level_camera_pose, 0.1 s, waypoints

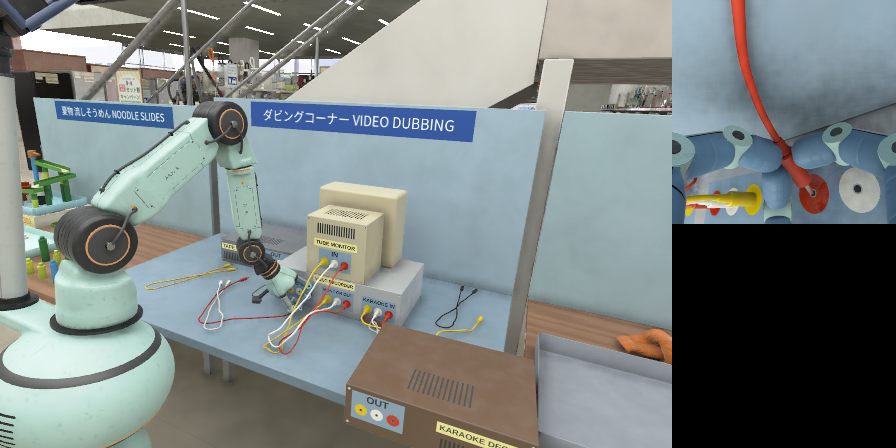R -81 598 1104, 57 79 23, 7 -33 94, 6, tips 0 -10 131, 12 8 132, -10 1 130. Base. Camera 622, 1 29 96, 100 -4 0
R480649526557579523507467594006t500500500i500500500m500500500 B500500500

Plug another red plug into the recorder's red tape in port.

R482650528557579522509467594000t500504496i489492492m509499494
